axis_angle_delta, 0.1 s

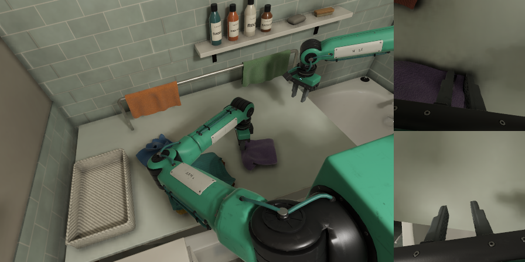R 624 -188 145, 0 0 -100, 94 33 0, 36. L 566 99 15, -8 2 -100, 97 -23 -8, 18. Base. Camera 4 368 820, 66 -10 -74, -29 -95 -13

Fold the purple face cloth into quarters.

right position: 0.0 0.0 0.0
left position: -0.3 0.0 -0.2; rotation: 0.29 0.96 -0.02 0.1; gripper: 1.2
base: 0.0 0.0 0.0
